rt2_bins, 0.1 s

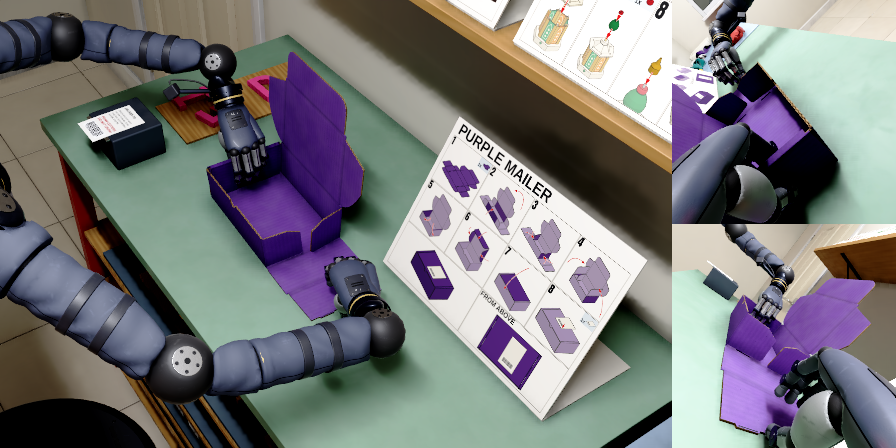R 584 -255 28, 11 55 -83, 15 81 56, 28, tips 13 23 125, 21 66 125, 4 66 125, -12 67 122, -27 69 109. L 550 115 30, 0 -5 -100, 3 100 -5, 3, tips 15 -39 123, 20 -57 125, 4 -57 124, -12 -55 120, -28 -55 109. Base. Camera 97 -1261 1182, 33 67 -67, 90 -44 -1

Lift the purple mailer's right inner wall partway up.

0 128 128 131 128 128 128 213 129 129 128 128 128 128 128 128 128 128 128 128 128 128 128 128 128 128 128 128 128 255 128 128 128 128 128 128 128 128 128 128 128 128 128 128 128 128 128 128
